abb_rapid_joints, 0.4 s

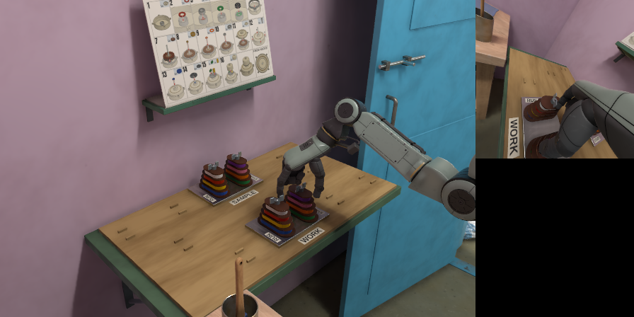R joints -17 12 101 27 -87 -45, 544 252 123, 1 0 -100, 39 92 0, 53, tips 19 9 149, 18 108 150, 8 53 89, -13 49 79. Torso joints 778. Base. Camera -330 842 777, 81 -37 -46, -43 -90 -2
MoveAbsJ [-16.9,12.0,101.2,27.5,-87.3,-44.9], vmax, fine, tool0;
g_MoveTo 52.5;
Set_thumb [19.4,8.7,148.9];
Set_index [18.1,107.9,149.7];
Set_middle [8.2,52.7,89.5];
Set_ring [-13.5,48.7,79.3];
Set_torso [778.2];
Set_base [0.0,0.0,0.0];

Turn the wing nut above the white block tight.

MoveAbsJ [-20.7,9.7,104.2,25.6,-86.6,-41.4], vmax, fine, tool0;
g_MoveTo 48.9;
Set_thumb [19.4,9.1,148.7];
Set_index [19.2,100.2,149.6];
Set_middle [8.2,52.7,89.0];
Set_ring [-13.5,48.7,79.4];
Set_base [0.1,0.0,0.0];
